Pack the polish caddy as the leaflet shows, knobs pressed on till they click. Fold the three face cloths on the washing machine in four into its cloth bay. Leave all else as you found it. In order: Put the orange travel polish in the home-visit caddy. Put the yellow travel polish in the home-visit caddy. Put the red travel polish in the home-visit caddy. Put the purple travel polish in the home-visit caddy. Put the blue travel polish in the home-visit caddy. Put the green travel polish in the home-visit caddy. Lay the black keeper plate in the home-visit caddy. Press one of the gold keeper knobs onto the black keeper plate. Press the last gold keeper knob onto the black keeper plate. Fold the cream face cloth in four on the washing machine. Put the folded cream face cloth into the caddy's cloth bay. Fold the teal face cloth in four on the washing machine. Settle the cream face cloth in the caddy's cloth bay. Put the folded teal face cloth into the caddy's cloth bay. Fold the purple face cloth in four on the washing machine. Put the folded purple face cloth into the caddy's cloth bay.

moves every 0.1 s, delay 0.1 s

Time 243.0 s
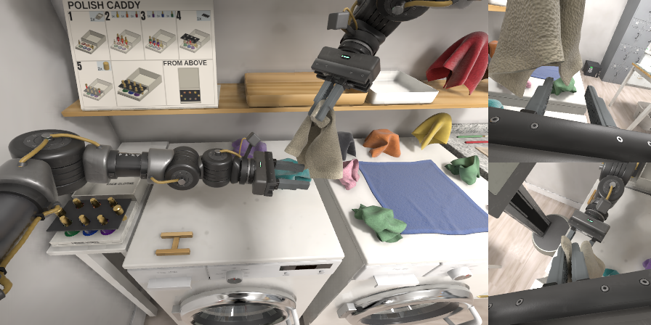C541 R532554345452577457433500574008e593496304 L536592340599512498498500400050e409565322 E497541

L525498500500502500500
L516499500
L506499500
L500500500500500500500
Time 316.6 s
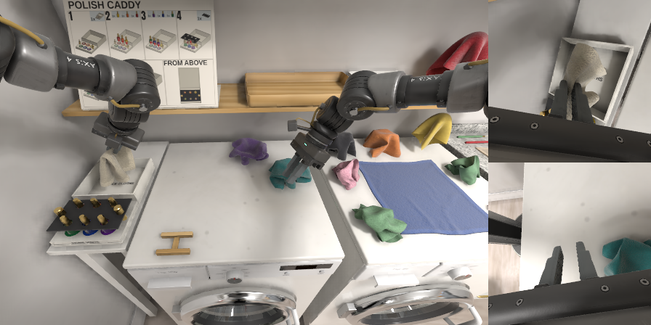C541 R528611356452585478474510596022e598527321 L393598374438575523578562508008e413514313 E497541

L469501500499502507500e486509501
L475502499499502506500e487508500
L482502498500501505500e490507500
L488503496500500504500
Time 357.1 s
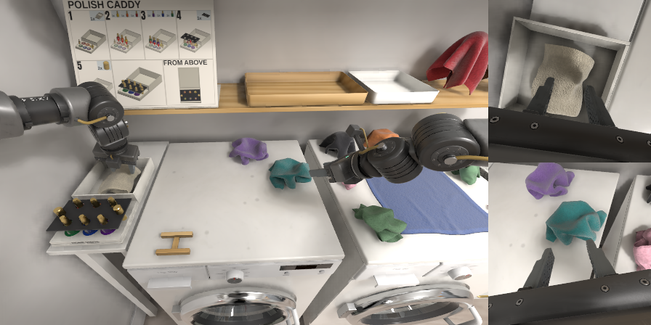C541 R552609364462570561585500553051e633538298 L392624378471592525596528510047e385538311 E497541

L500502499
L500504499
L500507499
L500510499
L500512499
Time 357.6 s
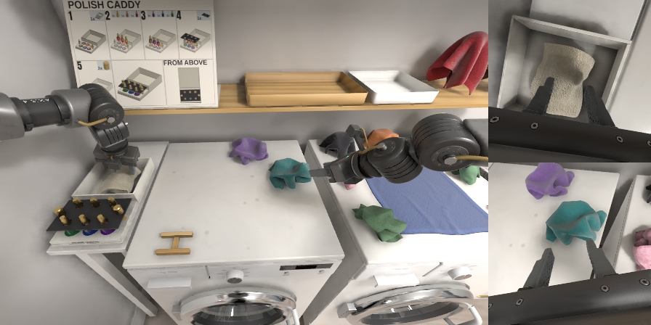C541 R552609364462570561585500553051e633538298 L392625378471592525596528510047e385539311 E497541

L500513499
L499512499
L499511499
L499508499
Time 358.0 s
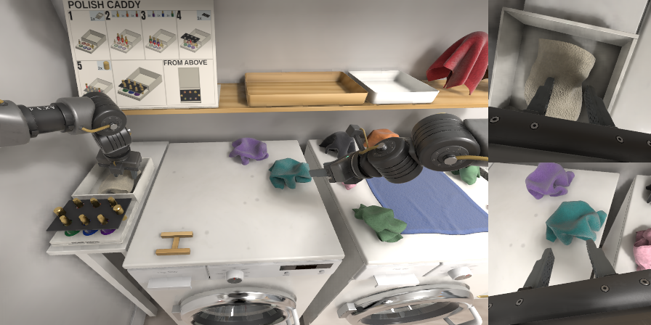C541 R552609364462570561585500553051e633538298 L392630377471592525596528510047e385542312 E497541

L500506499
hold
hold
hold
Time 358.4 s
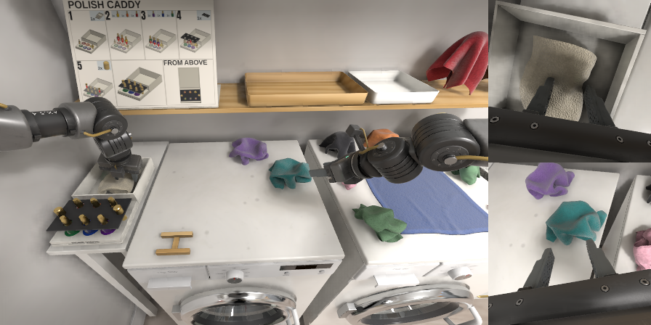C541 R552609364462570561585500553051e633538298 L391633377471592525596528510048e385544312 E497541

L500501500
L500502500
L500503500
L500503500
hold
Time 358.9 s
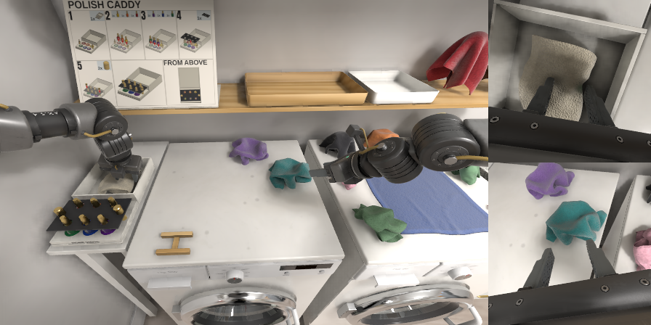C541 R552609364462570561585500553051e633538298 L391633377471592525596528510048e385544312 E497541

hold
hold
L500502500
L500504500
hold
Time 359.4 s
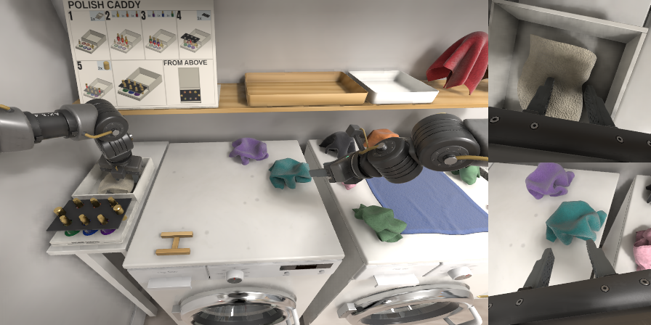C541 R552609364462570561585500553051e633538298 L391634377471592525596528510048e385544312 E497541

hold
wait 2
L500503500
L500504500
L500504500
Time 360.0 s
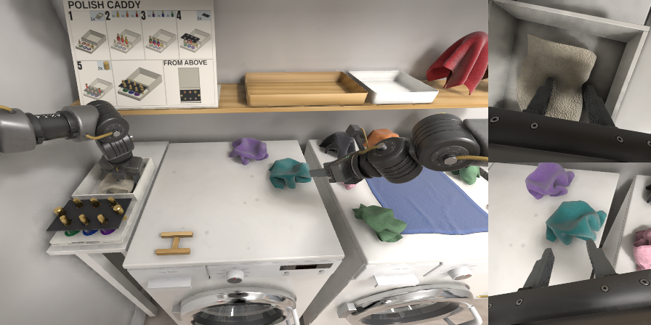C541 R552609364462570561585500553051e633538298 L392635377470592525596528510048e385545312 E497541

hold
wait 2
L499502500500500499493
hold
hold
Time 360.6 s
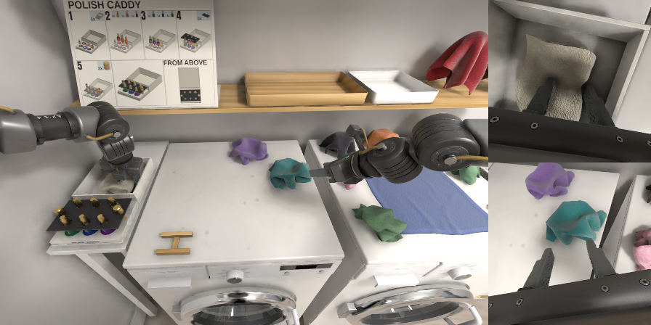C541 R552609364462570561585500553051e633538298 L391635377471592525596528510048e385545313 E497541

L500502500
L501502500500500499492
hold
L501502500500500500493
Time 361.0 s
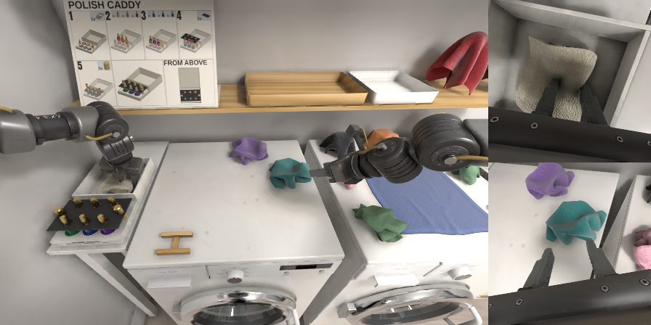C541 R552609364462570561585500553051e633538298 L391635377471592525596528510034e385545312 E497541

hold
L501503500
hold
L500503500499500499492
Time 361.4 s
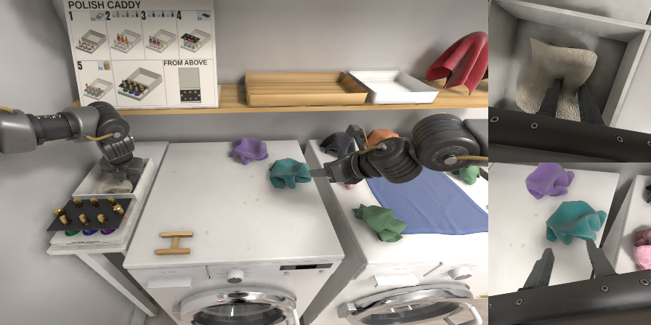C541 R552609364462570561585500553051e633538298 L391635377470592525595528510028e385545313 E497541

hold
hold
hold
L500504500500500499490
L500504500500500499490
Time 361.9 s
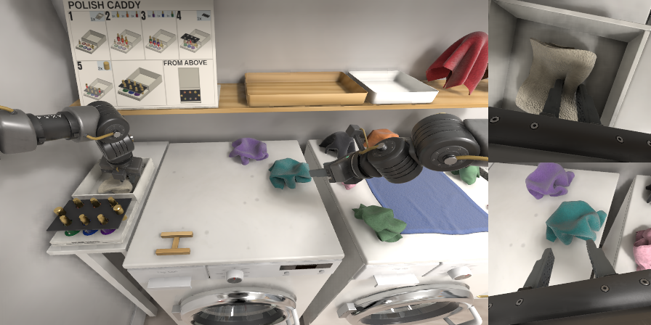C541 R552609364462570561585500553051e633538298 L391635377470592525595528510022e385545313 E497541

hold
hold
L501505500499501499492
hold
L501505500500500499500
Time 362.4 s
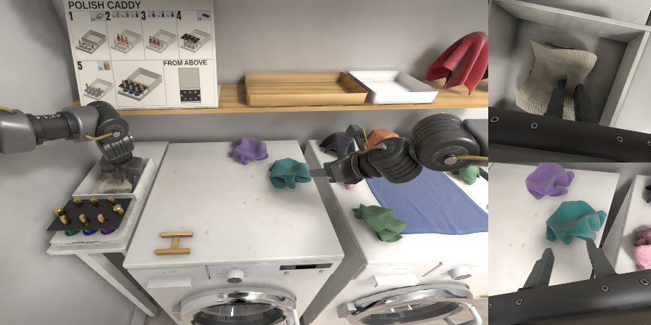C541 R552608364462570561585500553051e633538298 L391635378470592525596528510013e385545313 E497541

hold
L501505500499500499494
hold
hold
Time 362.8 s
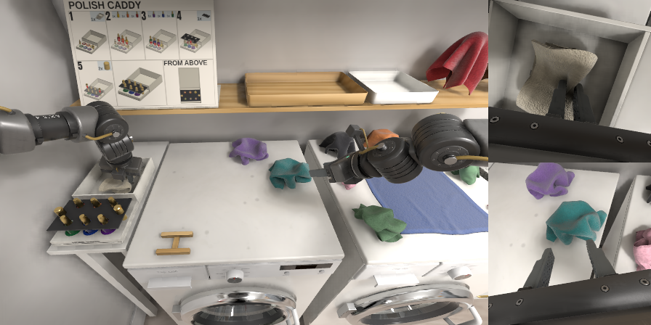C541 R552608364462570561585500553051e633538298 L391635378470592526595528511012e385545313 E497541

L501506500
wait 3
L501503500499500500500e503497501
L501501500499500501500
L502496500499501502500
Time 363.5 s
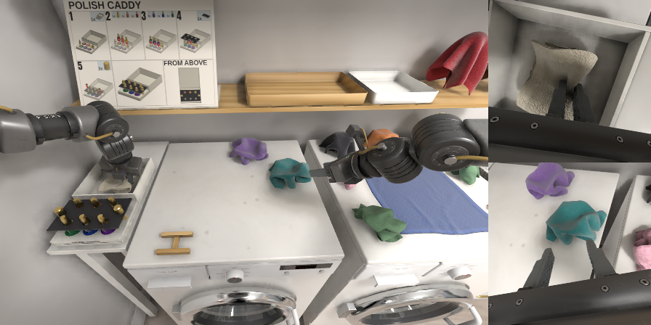C541 R552608364462570561585500553051e633538298 L391635378470592525595528510012e385545313 E497541

L502490499499501503500
L502483499499500505500
L501478499500500507500
L501474499500500509500
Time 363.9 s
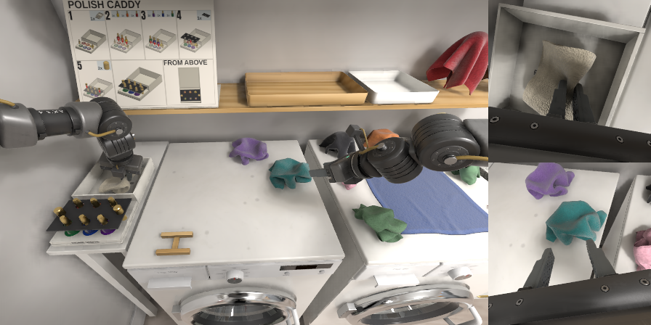C541 R552609364462570561585500553051e633538298 L392631377466591524594532510011e388542313 E497541

L501473499499500509500
L501471499499500509500
L500472499499500509500e521478504
L501473499499500509500e522477503
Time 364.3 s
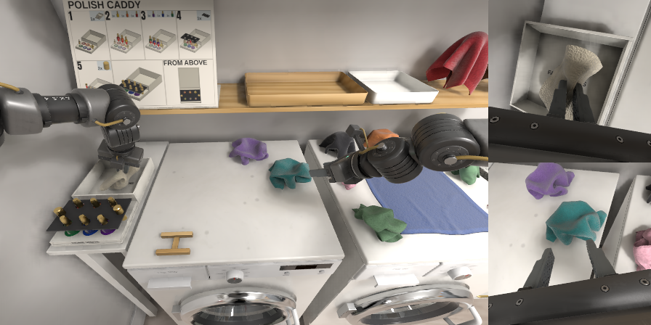C541 R552609364462570561585500553051e633538298 L392621377456587524590543509011e393536314 E497541

L501475499499500509500e522481503
L501478499499499507500e518485502
L500483499499499506500e515486500
L500487500499500504500e513489501
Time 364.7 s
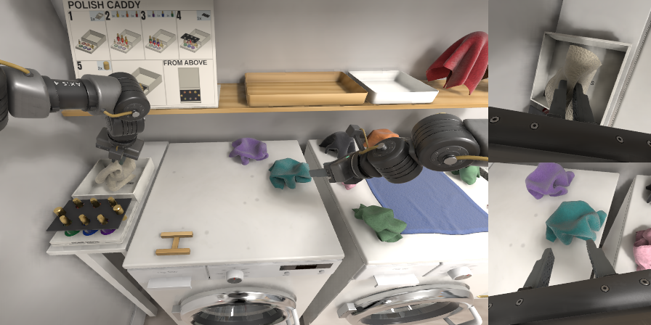C541 R552609364462570561585500553051e633538298 L392611376447582523585552509011e400528315 E497541

L500493499499500503500e509493500
L500496500500500502500e505496500
Le503498500
hold
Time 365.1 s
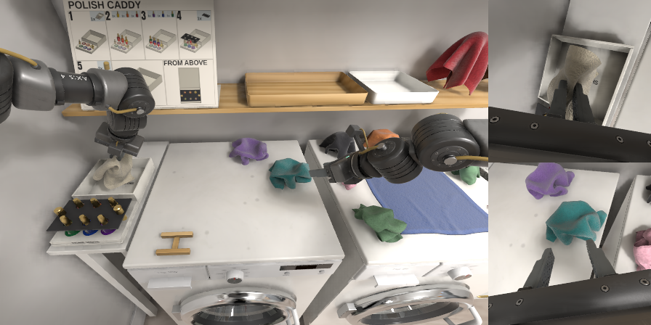C541 R552609364462570561585500553051e633538298 L393607376444580522582556509011e404525316 E497541

hold
hold
hold
hold
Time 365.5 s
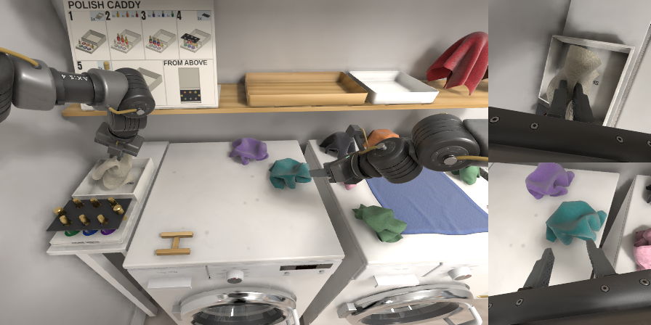C541 R552609364462570561585500553051e633538298 L392607376443579522582556509011e405524316 E497541

hold
hold
L508504500500500502500
L515508500500500503500
